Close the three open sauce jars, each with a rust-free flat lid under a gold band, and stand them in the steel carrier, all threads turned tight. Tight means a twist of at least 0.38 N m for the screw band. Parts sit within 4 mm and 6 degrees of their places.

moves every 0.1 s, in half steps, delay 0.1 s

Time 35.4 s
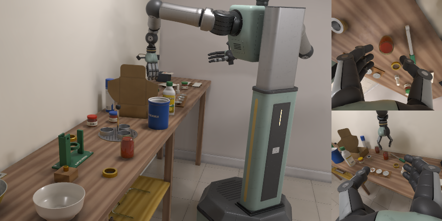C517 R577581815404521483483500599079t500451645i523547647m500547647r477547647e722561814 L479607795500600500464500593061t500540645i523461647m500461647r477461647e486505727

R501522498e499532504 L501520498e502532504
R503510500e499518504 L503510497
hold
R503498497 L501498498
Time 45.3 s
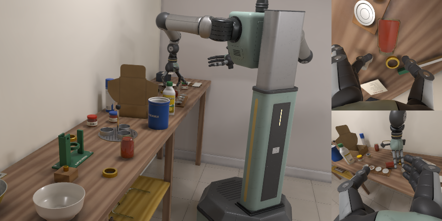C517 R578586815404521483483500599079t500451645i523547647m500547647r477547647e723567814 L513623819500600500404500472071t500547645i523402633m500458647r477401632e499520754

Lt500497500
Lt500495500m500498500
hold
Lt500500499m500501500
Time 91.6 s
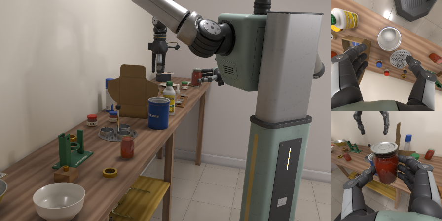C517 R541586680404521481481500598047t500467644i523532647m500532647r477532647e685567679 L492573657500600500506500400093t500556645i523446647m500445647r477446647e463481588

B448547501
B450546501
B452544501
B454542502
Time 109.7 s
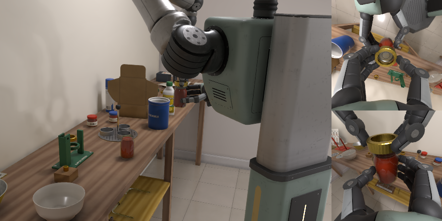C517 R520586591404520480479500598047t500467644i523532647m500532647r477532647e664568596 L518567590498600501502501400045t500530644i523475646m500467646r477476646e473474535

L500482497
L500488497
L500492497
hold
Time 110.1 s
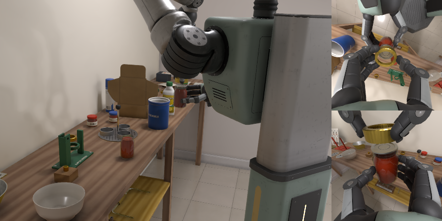C517 R520586591404521480479500598047t500467644i523532647m500532647r477532647e664568596 L518564590498600501502501400045t500530644i523475646m500467646r477476646e473472534

hold
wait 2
L500502497
L500506497
L498510496
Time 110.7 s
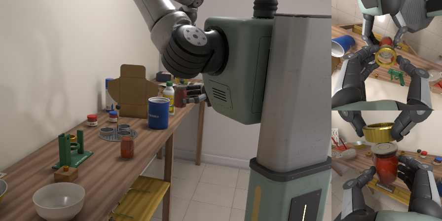C517 R520586591404521480480500598047t500467644i523532647m500532647r477532647e664568596 L518564591498600501502501400045t500530644i523475646m500467646r477476646e473472534

L498512496
L500512497
L500508497
Le500498500
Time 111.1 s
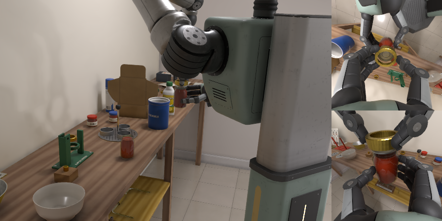C517 R520587591404521480480500598047t500467644i523532647m500532647r477532647e664568596 L518567591498600501502501400045t500530644i523475646m500467646r477476646e473474535

hold
hold
hold
L500500497
hold
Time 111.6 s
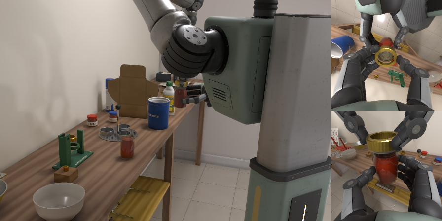C517 R520586591404521480480500598047t500467644i523532647m500532647r477532647e664568596 L518567591498600501502501400045t500530644i523475646m500467646r477476646e473473535

hold
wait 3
L500500497501502498500
hold
L500502497
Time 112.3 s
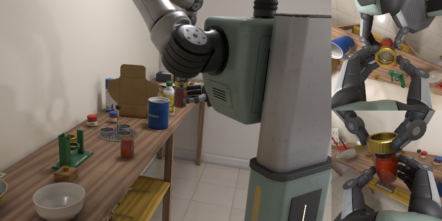C517 R520586591404521480480500598047t500467644i523532647m500532647r477532647e664568596 L518567591498600501502501400045t500530644i523475646m500467646r477476646e473473535

L501502496
L499504494
L498504496
L497506497
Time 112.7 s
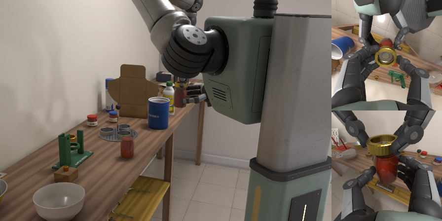C517 R520587591404521480479500598047t500467644i523532647m500532647r477532647e664568596 L518568590498600501501501400045t500530644i523475646m500467646r477476646e472474535

L500508497
L500508497
L500508497
hold
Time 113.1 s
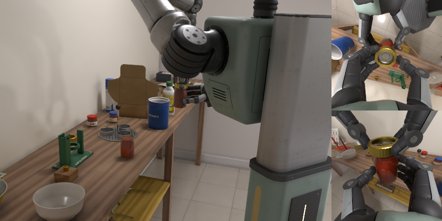C517 R520586591404521480479500598047t500467644i523532647m500532647r477532647e664568596 L518570591498600502501502400045t500530644i523475646m500467646r477476646e472475535

L499502494
hold
hold
L498500496498524499500
L498500496498552499500e507490495
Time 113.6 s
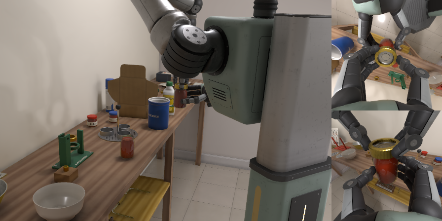C517 R520587591404521480479500598047t500467644i523532647m500532647r477532647e664568596 L518570591498600502499501400045t500530644i523475646m500467646r477476646e472475535

Ri500483496m500482495r500482495 L498502496500576500500
L498500496500594500500
L498500496498602499500e511484493
L497502497498602499500
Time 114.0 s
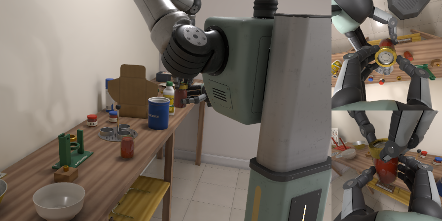C517 R520587591404521480480500598047t500467644i523532647m500532647r477532646e664568596 L518570591500600502443501418045t500530644i523475646m500467646r477476646e473472534

L498502499498602499500e515484494
L500502497498602499500
L500500497500602497500e519482495
L500500497500602497500
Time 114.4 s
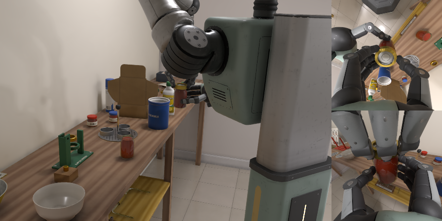C517 R520587591404521480480500598047t500467644i523532647m500532647r477532646e664568596 L517570591501600501402501482045t500530644i523475646m500467646r477476646e476468532

L500502497500600500500
L500502497500602500500e527484499
L501502498498602499500
L503500497500600497500
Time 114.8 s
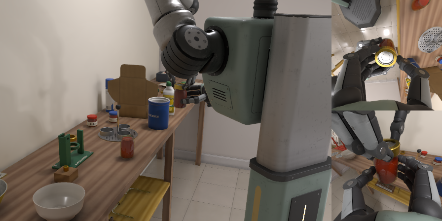C517 R520587591404521480480500598047t500467644i523532647m500532647r477532646e664568596 L517570592502600499422502562045t500530644i523475646m500467646r477476646e483463531

L503500497500602497500e533482498
L501502496500602500500
L501502496500600500500e520494504
L501502496498600499500
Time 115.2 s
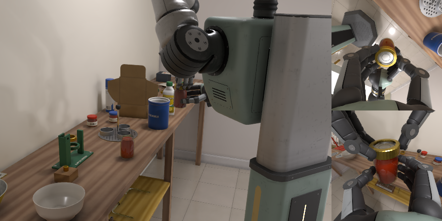C517 R520587591404521480480500598047t500467644i523532647m500532647r477532646e664568596 L518570592501600498478502597045t500530644i523475646m500467646r477476646e488460530

L501502496498600499500e508502506
L501500496498602499500
L502500494500602497500e506500505
L502500494501600498500m500527491e502502504
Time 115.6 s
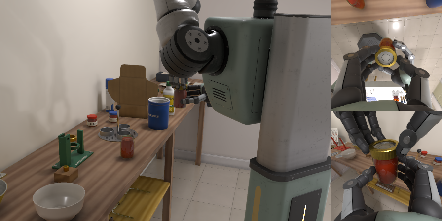C517 R520587591404521480480500598047t500467644i523532647m500532647r477532646e664568596 L518570592500600497559503581045t500530644i523475646m500467646r477476646e491459530

L501502493500600500500e502504504
L501502493500602500500
L499500494498602499500e505500504
L501500493498600499500e495504506
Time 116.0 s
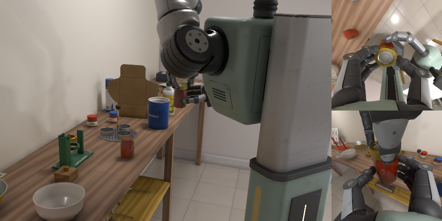C517 R520587591404521480480500598047t500467644i523532647m500532647r477532646e664568596 L518571591498600498596503527045t500530644i523475646m500467646r477477646e492458530

L499502494498602499500e497502503
L498502493500598500500e493504502
L499500494501584498500
L499500494498566499500
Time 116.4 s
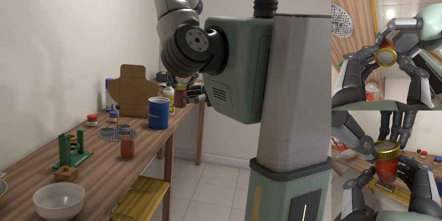C517 R520587591404521480480500598047t500467644i523532647m500532647r477532646e664568596 L518571591497600499589502455045t500530644i523475646m500467646r477477646e491458530

L499500494498536499500
L501500496500512500500
hold
hold
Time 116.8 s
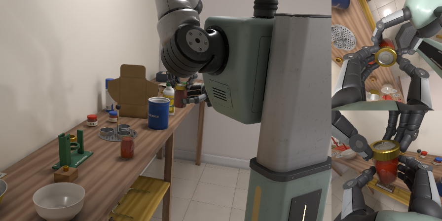C517 R520587591404521480480500598047t500467644i523532647m500532647r477532646e664568596 L518571591497600500576502435046t500530644i523475646m500467646r477476646e492457529

Lt500485496i500506499m500514497r500506499
Lt500501500i500501500m500501500r500501500
Li500499500m500499500r500499500
hold
Lt500500499i500499500r500499500
Lt500501500i500499500m500499500r500499500
Lt500505500i500495500m500496500r500495500
Lt500509500i500488500m500492500r500486500
Lt500507500i500486500r500486500
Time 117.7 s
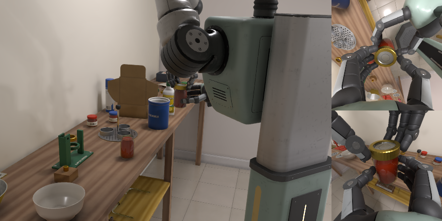C517 R520586591404521480480500598047t500467644i523532647m500532647r477532646e664568596 L518571591497600500576502435054t500534644i523471646m500462646r477472646e492457529

Li500491500m500497500r500492500
Lt500501501i500498501m500500501
Lm500502501
L498498499500486500500m500503500
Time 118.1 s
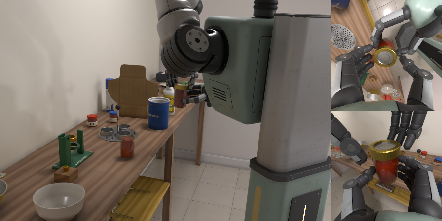C517 R520586591404521480480500598047t500467644i523532647m500532647r477532646e664568596 L518571591497600499576502436064t500540645i523461647m500458647r477462646e492458529

L498500499500462500500m500503500r500500501
L498500499500438500500i500501500m500503500
L497498500502418501500
L496498499502406501500
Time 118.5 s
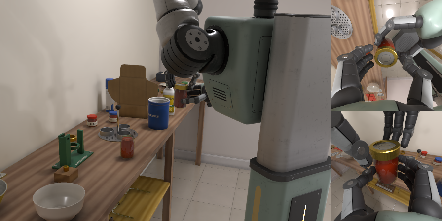C517 R520586591404521480480500598047t500467644i523532647m500532647r477532646e664568596 L518571591497600498594502466061t500540645i523462647m500461647r477461647e490459530

L500500497502402501500
L500498497500402500500
L500498497500402500500
L500500497502402501500e480520509
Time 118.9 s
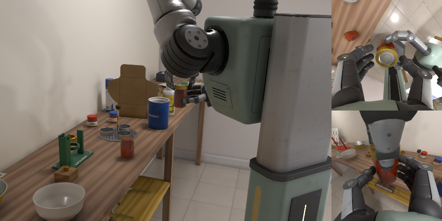C517 R520586591404521480480500598047t500467644i523532647m500532647r477532646e664568596 L518571591499600497592502539060t500540645i523462647m500462647r477461647e483464533

L500500497502402501500
L501498496500402500500
L498498496500402500500
L498498496500402500500
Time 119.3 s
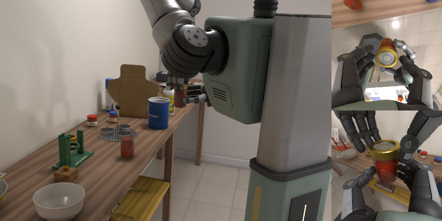C517 R520586591404521480480500598047t500467644i523532647m500532647r477532646e664568596 L518571591501600497541502591060t500540645i523462647m500462647r477461647e478469534

L500498497500402500500e484520507
L500498497499402502500
L500498497500402503500
L500500497502400501500
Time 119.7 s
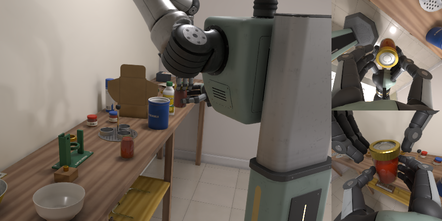C517 R520586591404521480479500598047t500467644i523532647m500532647r477532646e664567596 L518571591502600498468503595060t500540645i523462647m500462647r477461647e473474535

L500498497500402500500
L498498496500402500500e489518504
L498498496502402501500
L498498496502412501500t500496500i500504500m500504500r500504500e497504500
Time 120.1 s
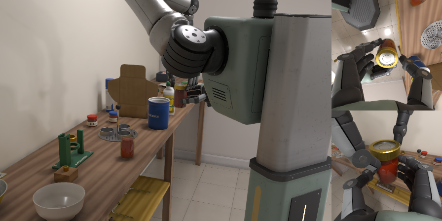C517 R520587591404521480480500598047t500467644i523532647m500532647r477532646e664568596 L518571591502600500412502547060t500540645i523462647m500462647r477461647e469478536

L498500496500426500500t500493500i500507500m500507500r500507500e503492497
L498498496500450500500t500490500i500510500m500510500r500510500
L498498496500478500500t500488500i500511500m500511500r500511500
Li500512500m500499500r500512500
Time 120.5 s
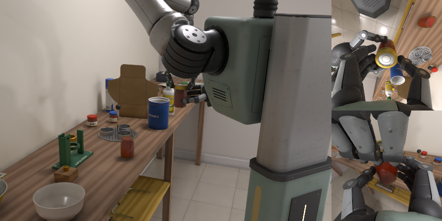C517 R520586591404521480480500598047t500467644i523532647m500532647r477532646e664568596 L518571591502600501400502502049t500533645i523469647m500467647r477469647e469478536

Lt500498499i500507500m500502499r500508500
Lt500487496i500503498m500510497r500504498
Lt500475491i500508496m500517496r500509496
Lt500466486i500512495m500521495r500514495
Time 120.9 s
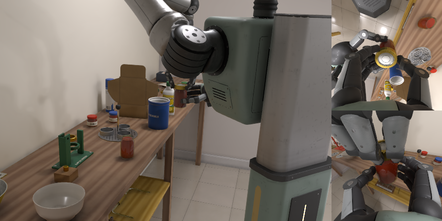C517 R520586591404521480479500598047t500467644i523532647m500532647r477532646e664568596 L517571591502600501400502501047t500531645i523476646m500466647r477474647e469479536

Lt500468487
Lt500468487i500513496m500523494r500515495
hold
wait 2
L500498497500512500500
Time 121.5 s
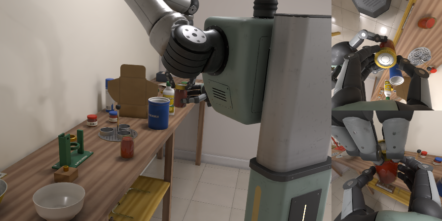C517 R520586591404521480480500598047t500467644i523532647m500532647r477532646e665568596 L517571591502600501400502501046t500530644i523477646m500466647r477475646e469479536

L500498497500534500500
L498498499500558500500
L501498498500578500500
L501498498500590500500
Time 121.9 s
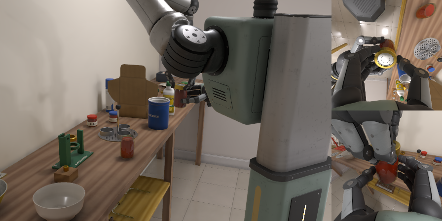C517 R520586591404521480480500598047t500467644i523532647m500532647r477532646e665568596 L517571591502600500406502533046t500530644i523477646m500466647r477475646e469478536

L501498498501592498500
L501498498500592497500
L501498498498592499500
L503498497500592500500
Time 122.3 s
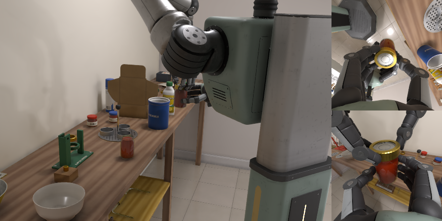C517 R520586591404521480480500598047t500467644i523532647m500532647r477532646e665568596 L518572592503600498448503586046t500530644i523477646m500466647r477475646e472475535

L503498497501594498500e524478496
L501498496501584498500
L501496496500568500500
L501498496500546500500
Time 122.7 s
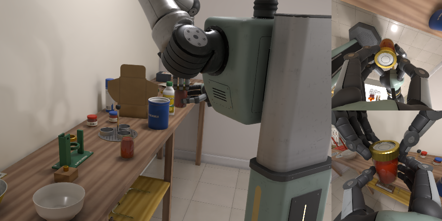C517 R520586591404521480480500598047t500467644i523532647m500532647r477532646e665568596 L518572592501600497511503599046t500530644i523477646m500466647r477475646e477470535

L501498496501520498500
hold
hold
hold
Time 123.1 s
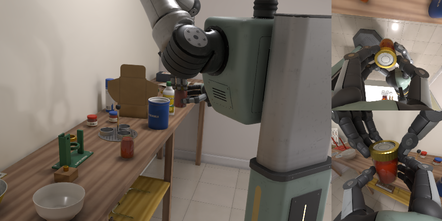C517 R520586591404521480480499598047t500467644i523532647m500532646r477532646e665568596 L518572592501600497526503597046t500530644i523477646m500466647r477475646e478469534

L501498496500518500500
L501498496500536500500
L501498496500540500500
L501498496501538498500
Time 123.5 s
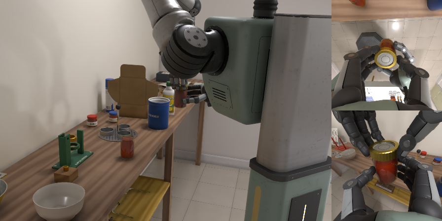C517 R520586591404521481480499598047t500467644i523531646m500531646r477531646e665568596 L518572592500600497542503591046t500530644i523477646m500466647r477475646e479468534

Rt500533487i500484497m500484497r500484497 L501498496501526498500
hold
hold
hold
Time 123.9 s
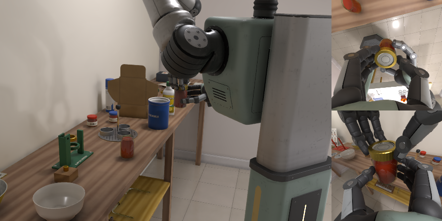C517 R520586591404521482481500598047t500466645i523531646m500531646r477531646e665568595 L518572592500600497553502584046t500530644i523476646m500466647r477475646e480468534

L500498497500508500500
L501498496500514500500
L501496496501516498500
L501498496501514498500
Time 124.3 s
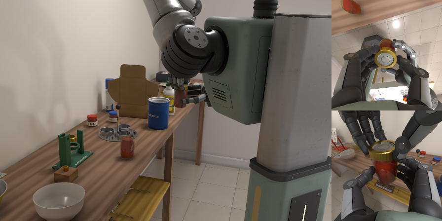C517 R520586591404521482481500598047t500466645i523531646m500531646r477531646e665568595 L518572592500600497557503582046t500530644i523476646m500466647r477475646e481467534

L500498497500510500500
L500498497500508500500
hold
hold
